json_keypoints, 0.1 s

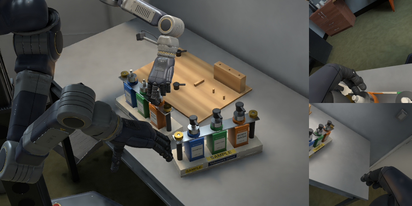R 271 -520 385, 0 0 -100, 98 20 0, 96, tips 15 -12 123, 21 106 124, 4 106 125, -13 107 122, -28 104 102. L 399 -20 155, 0 1 -100, 55 83 1, 40, tips 15 -19 124, 24 -74 126, 7 -74 125, -10 -40 61, -21 -39 55. Base. Camera 212 -1287 1160, 10 77 -63, 98 -19 -7
{"right": {"points": [270.7, -520.7, 504.6, 213.6, -531.7, 384.6, 327.4, -508.9, 384.5], "thumb": [14.9, -12.1, 123.1], "index": [21.1, 105.7, 124.2], "middle": [4.0, 106.3, 125.3], "ring": [-12.5, 106.7, 121.6], "little": [-28.1, 104.4, 102.2]}, "left": {"points": [398.8, -21.1, 275.2, 415.0, 4.8, 155.4, 382.0, -45.0, 155.1], "thumb": [15.1, -18.9, 124.3], "index": [24.3, -73.7, 125.6], "middle": [6.6, -73.7, 125.2], "ring": [-9.5, -40.0, 60.7], "little": [-21.1, -38.5, 55.4]}, "base": [0.0, 0.0, 0.000]}

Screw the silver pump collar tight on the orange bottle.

{"right": {"points": [270.8, -521.3, 504.2, 213.7, -532.3, 384.3, 327.5, -509.5, 384.2]}, "left": {"points": [398.3, -21.2, 275.9, 402.9, 9.1, 156.0, 393.2, -50.4, 155.8], "thumb": [14.7, -18.8, 124.3], "index": [24.3, -73.2, 125.6], "middle": [6.6, -73.2, 125.1], "ring": [-9.5, -40.1, 64.8], "little": [-20.9, -38.4, 56.8]}, "base": [-0.1, 0.0, 0.000]}
